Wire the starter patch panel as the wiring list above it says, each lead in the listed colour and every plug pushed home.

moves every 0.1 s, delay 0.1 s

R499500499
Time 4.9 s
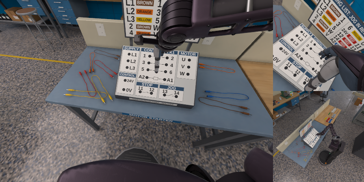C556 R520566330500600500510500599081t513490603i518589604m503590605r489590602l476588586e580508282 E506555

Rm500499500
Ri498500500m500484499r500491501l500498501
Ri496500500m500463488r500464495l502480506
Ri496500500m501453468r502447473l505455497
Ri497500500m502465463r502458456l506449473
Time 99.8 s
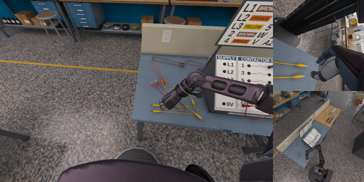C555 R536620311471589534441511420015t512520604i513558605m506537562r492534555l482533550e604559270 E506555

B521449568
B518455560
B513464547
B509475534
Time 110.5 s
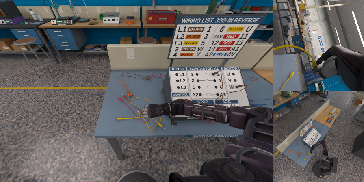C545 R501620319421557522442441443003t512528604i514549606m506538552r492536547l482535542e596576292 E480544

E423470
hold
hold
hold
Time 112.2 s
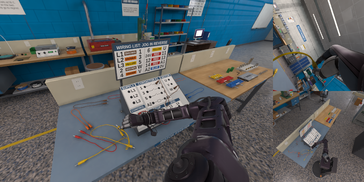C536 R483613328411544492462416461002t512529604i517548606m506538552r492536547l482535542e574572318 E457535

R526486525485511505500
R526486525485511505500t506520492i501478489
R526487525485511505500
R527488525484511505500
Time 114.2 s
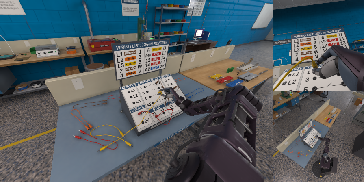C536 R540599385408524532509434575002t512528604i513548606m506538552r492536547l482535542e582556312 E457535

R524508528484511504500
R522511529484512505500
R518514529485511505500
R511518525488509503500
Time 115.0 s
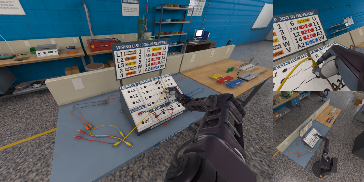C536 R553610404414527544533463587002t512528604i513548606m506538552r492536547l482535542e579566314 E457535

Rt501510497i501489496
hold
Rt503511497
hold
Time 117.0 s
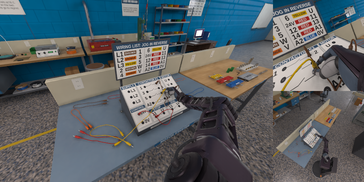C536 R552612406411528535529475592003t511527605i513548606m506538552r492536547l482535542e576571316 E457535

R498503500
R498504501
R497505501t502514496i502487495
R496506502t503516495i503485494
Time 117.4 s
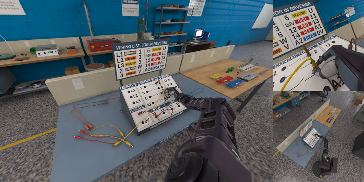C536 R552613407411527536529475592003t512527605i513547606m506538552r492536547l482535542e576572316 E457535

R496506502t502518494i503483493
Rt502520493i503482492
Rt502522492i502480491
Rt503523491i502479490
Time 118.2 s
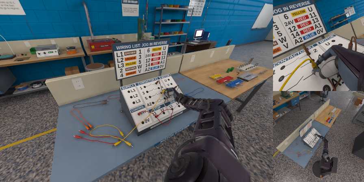C536 R552614408411527536529475592003t512527605i515546605m506538552r492536547l482535542e575574317 E457535

R499498498t501497499i498507499m499500506r500497505l501498506
R499497498t501493500i497512500m499499508r500498507l500499504
R500495497502499497500t501492500i498512500m500499506
R500492496505496490500r500500504l500500501
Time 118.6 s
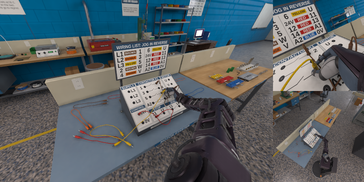C536 R552614407411528535529475592010t513523604i513555605m505537560r492534553l482533547e575573316 E457535

R500489495507494485500t500498500i499502500r500500502l500500501
R500488494507493483500l500500501
R500489494507492483500i500499500l500500501
R500490495508492482500
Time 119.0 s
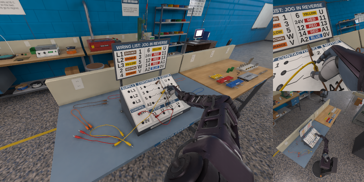C536 R552611405415542532515462591016t513520604i512559605m506536562r492534555l482533549e577569315 E457535

R500492495508493483500l501500501
R500494495508493483500
R500497495507493483500
R500499496507493483500
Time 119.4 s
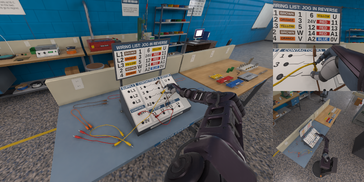C536 R553609404424558529495450587015t513520604i513559605m506536562r492534556l482533550e579564315 E457535

R499500496508492483500
R499500496508492483500
R499500496507493483500
R499500496507493483500
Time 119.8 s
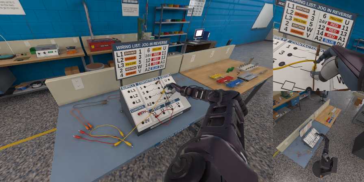C536 R554609403437572529473445579015t513520604i513559605m506536562r492534556l482533550e579563314 E457535

R499500495508493483500
R499501496508493484500
R499502497505494488500
R499503498502497493500
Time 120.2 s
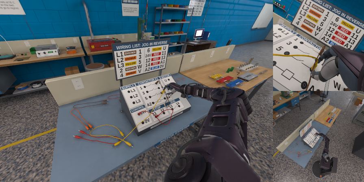C536 R554610402452582532453445570015t513520604i513559605m506536562r492534556l482533550e580560314 E457535

R498505500
R497508502
R496511504i500498500
R495515505500500500500i500499501
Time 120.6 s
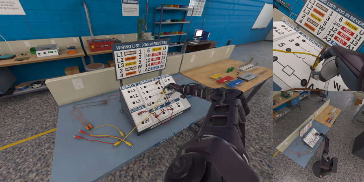C536 R554612402454583532451446568015t513520604i513559605m506536562r492534556l482533550e579561315 E457535

R494517506
hold
R495512504i499497500
R497506499t500503500i500496500
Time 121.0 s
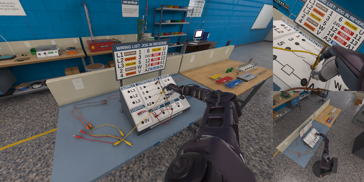C536 R554613405453582534451444567016t513520604i513560605m506536562r492534556l482533550e577565317 E457535

R498502498t500508498i500492498m500500499r500500498l500500499
R498499499t500499500i500498500m500500501r500499500l500500501
R496496501t500497501
R493493504t500496501r500500501
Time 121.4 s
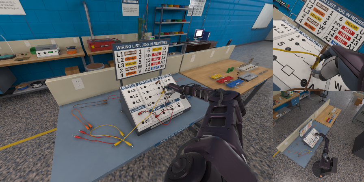C536 R554612403454583532451446568012t513523604i513559605m506536562r492534555l482533550e579563315 E457535

R493493506
R495495503
hold
hold
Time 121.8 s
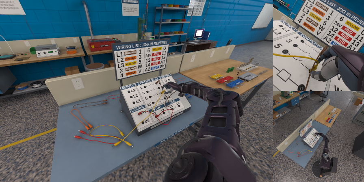C536 R552611405454583532450446568015t513520604i513558605m506536563r492534556l482533550e578563315 E457535

hold
hold
hold
R500489489501498499500
R500480477501496499500
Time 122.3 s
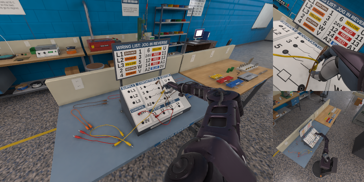C536 R552611405454583532450446568015t513520604i513558605m506536563r492534556l482533550e578563315 E457535

R498478467503490497500e517471482
R495484463504485495500
R491491462505482494500
R488496462505481493500
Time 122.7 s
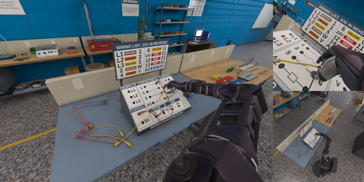C536 R552603394454584530440446559015t513520604i513558606m506536563r492534556l482533550e584552309 E457535

R486498462505481494500
R486500461505481494500
R485502461506481494500
R484503462506481493500
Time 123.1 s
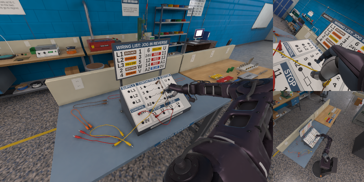C536 R547602378455586524423449538015t513520604i513558606m506536563r492534556l482533550e587545303 E457535

R483505463505481493500
R481507464505481493500
R479508465505481494500
R478509467505481494500
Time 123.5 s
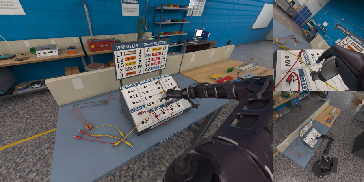C536 R541605363457588520412454512015t513520604i513558606m506536563r492534556l482533550e589540300 E457535

R477510468505481494500
R475512470505481493500
R473513473505482493500
R471515475505482494500
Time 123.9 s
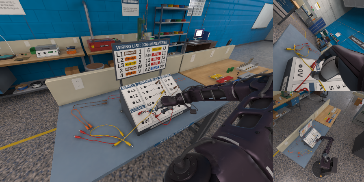C536 R532609350460590516409462485015t513520604i513558606m506536563r492534556l482533550e588538300 E457535

R470516477505482494500
R469517480505482494500
R467519483505482494500
R467520485505482494500
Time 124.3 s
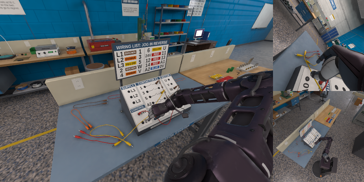C536 R521615340465593513413472460015t513520604i513558606m506536563r492534556l482533550e586540304 E457535

R467520487505482493500
R467521488505482493500
R467522488505482494500
R469524488506482494500
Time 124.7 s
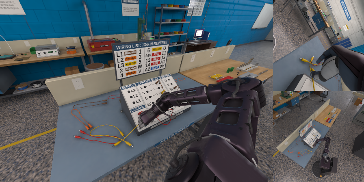C536 R508624335470595511424484437015t513520604i513558606m506536563r492534556l482533550e581551312 E457535

R471526490506482494500
R473527492506483494500e478551511
R478528494505485495500e476540510
R484527495504488496500
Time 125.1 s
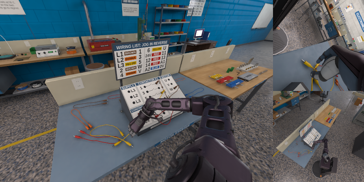C536 R496635330475596511441494419015t513520604i513558606m506536563r492534556l482533550e574572317 E457535

R492517497502494497500
hold
R500500499
hold
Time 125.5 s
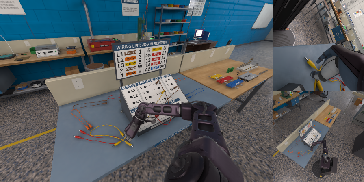C536 R492642329478597512451500413015t513520604i513558606m506536563r492534556l482533550e568580319 E457535

hold
hold
R495505494501500501500t500501500
R491511489502499502500t500502500i500498500
R490514488t500501500i500499500
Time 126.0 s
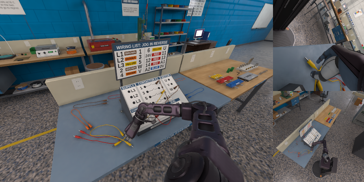C536 R492643329477597513450500413015t513520604i513558606m506536563r492534556l482533550e568581319 E457535

R493514492t500501500i500498500
R496514496i500499500
R497513499
R498508500501500500500
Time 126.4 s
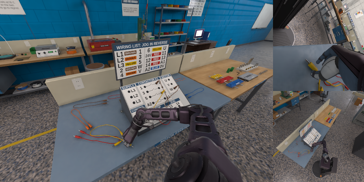C536 R489649325476596514451500413012t513522604i513557606m506536563r492534556l482533550e567585319 E457535

R499503499
Ri500501500
Rt500505500i500495500
hold
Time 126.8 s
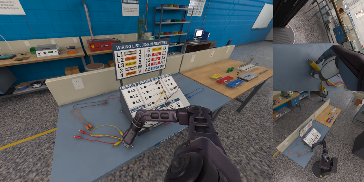C536 R489651326475596514451501413012t513522604i513556605m506536563r492534556l482533550e566586319 E457535

Rt500505500i501494500
Rt500504500i501493500
Rt500504500i501493500
Rt500504500i501492499
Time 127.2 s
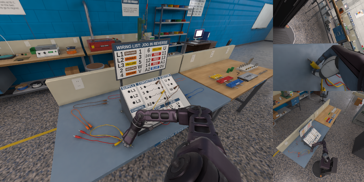C536 R489650326475596514451500413004t513527605i513552606m506536563r492534556l482533550e566586319 E457535

Rt500502499i501494498
Rt501508497i502490496m500500498r500500498l500500499
Rt501513495i503486494m500500497l500500498
Rt501515495i502485495r500500497
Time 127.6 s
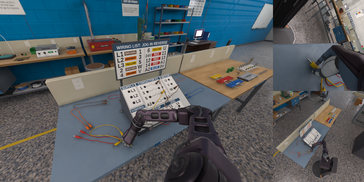C536 R489650326475596514451500413003t513528605i513549606m506536562r492534555l482533550e566586319 E457535

Rm500500497l501500498
Ri502486495m500500497r500500498l501500498
Rr500500498
Rt502514495m500500497r500500498l500500498
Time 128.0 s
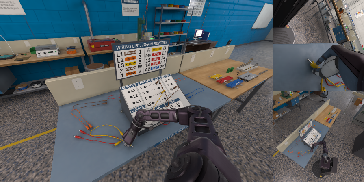C536 R489650326475596514451500413001t513529604i513549606m506536558r492534552l483533547e566586319 E457535

hold
Rm500500497r500500498l500500498
R499497499500502502500t503519493i504481492r500500498
R498489498499504506500t502520492i504479491m500501498l500500498
R497483496499507510500t502518493i503482492r500501498l500501498
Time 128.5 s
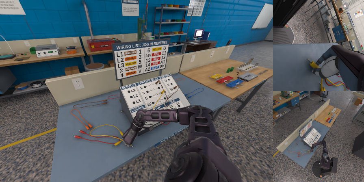C536 R489650325474595514450499414001t513529604i513548606m506537554r492534549l482533545e567585319 E457535

R496482495499510513500t501512496i502488496m500501499
R495485494498512515500t501509497i498490496m500501499
R494487494498512515500t505510497i495489495r499501499l500501499
R492488494498512515500i500488496
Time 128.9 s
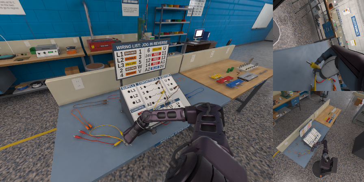C536 R486643324459590517439487422002t511529604i514549606m506538553r492534548l482534543e572579317 E457535

R491489493498512516500t504510497i502490497
R491490493498513516500t502510497r500501500
R491491493498513516500
R489491492498512516500t500512496i501488495
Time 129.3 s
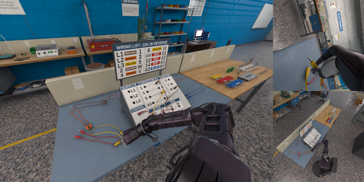C536 R483638321444580523431470434003t515528604i514549606m506538553r491535547l482535542e577577314 E457535

R488493492498512516500t500510497i501490496
R488495492498512515500
R487497491499513515500
R485499490498511509500
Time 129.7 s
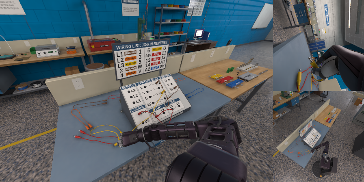C536 R478635319433567531429453447003t514528604i513549606m506538553r492536547l482535542e581587305 E457535

R482502489496509498500
R481504490494506489500t501511496i502489496
R483506493494504485500
R486508495494504484500t500514495i502487495
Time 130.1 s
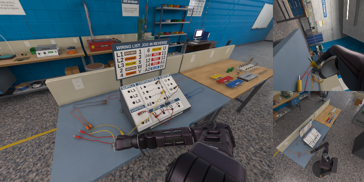C536 R472636315440572535421454459003t514528604i513549606m506538553r492536547l482535542e579592304 E457535

R487510495494504483500t501516494i503485494e473485531
R487513494493504482500t501518494i503483493e472495523
R487514492493504481500t501520493i503481492
R488514493493504481500t502520492i503479491
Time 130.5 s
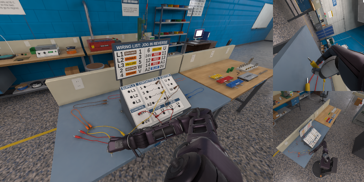C536 R467642313461587531410471467002t514529604i513549606m506538553r492536547l482535542e568587317 E457535

R488514494493504481500
R489515495493504482500
R491516496494503484500
R494515497495502488500
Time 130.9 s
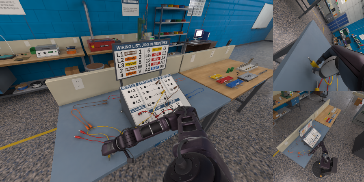C536 R464648310486596524404493474001t514530604i513549606m506538553r492536547l482535542e556589323 E457535

R497508498498501493500t501516494i503482493
R499503499t500511496i502487495
Rt501514495i502486494
Rt501516494i502484493
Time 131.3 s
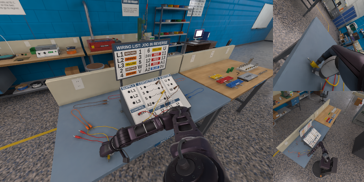C536 R463651310495597522403500475002t514528604i514548606m506538553r492536547l482535542e549591324 E457535

Rt501517494i503483493
R500503501494501499500t501515494i503485494
R500503502487501497500t501512496i502488496
R500503502482500495500t500510497i501491497
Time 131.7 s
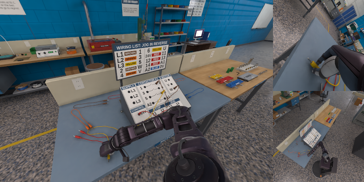C536 R463651310495598517403500476002t514529604i514548605m506538553r492536547l482535542e549591325 E457535

R500503502481500495500t500508498i500492498
R499503503481500495500t500507498i501493498l500500501
R499503503480501495500i501494498m500499501r500500501
R499503503480501495500t501507498m500499502
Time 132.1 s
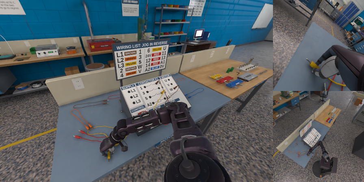C536 R463651310503599490403500475003t513528604i513548606m506538553r492536547l482535543e547587327 E457535

R499503503481500495500i501495498r500500501l501499501
R499504502481500495500t500506499i501495499m500500502r500499501l501499501
R499504502481501495500r500499502l501499502
R500504502481501496500
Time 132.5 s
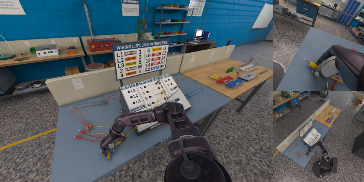C536 R463651311509593464403500476003t514528605i513549606m506537555r492535549l482534544e543588327 E457535

R500505502481500496500t500506498m500500501l500500501
R500505501481500495500
R499505501481500495500
R500504500486501496500
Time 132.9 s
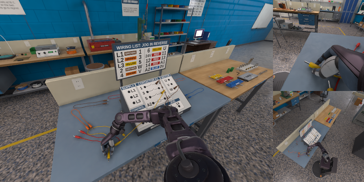C536 R463651311515579440403500475003t514528604i514549606m506537556r492535550l482534545e537593326 E457535

Rm500499501
hold
hold
Rt500504499i500497499
R500501499t500501500i500499500
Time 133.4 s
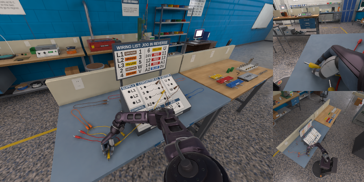C536 R463651311516573433403500476003t514528604i514549606m506536557r492535550l482534545e534595325 E457535

R500500499t500498500i500502500e500497502
R500499499500500500500t500496500i500504500
R501492500t500494500i499509500r500500501
R501486500t499493500i499509500m500500502r500499502l500500501
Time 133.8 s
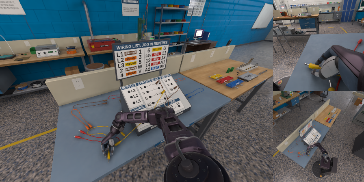C536 R463651311516573433403500476006t514525605i513551606m506536557r492535550l482534545e534594326 E457535

R500482499t499497500i499506499r500498503
R500483498l500500501
R500488499m499500502r500500502l500500501
Rl500500501
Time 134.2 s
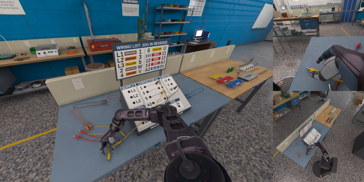C536 R463645311516573433403500476015t513520605i512559605m506536559r492533553l482534546e536592327 E457535

Rm500500502r500500501l500500501
R499500499i500499500m500500502r500500502l500500501
Rl501499503
R502495500500501500500
R506487502501503500500l500500501
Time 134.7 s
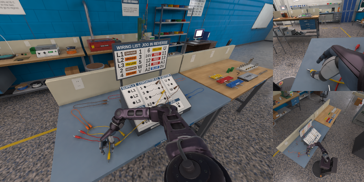C536 R463644311516573433403500476015t513520605i512559605m505536562r492533555l482534548e536591327 E457535

R510484505501505500500l500500501
R513490506500506500500
R511501505500505500500
R506512502500504500500
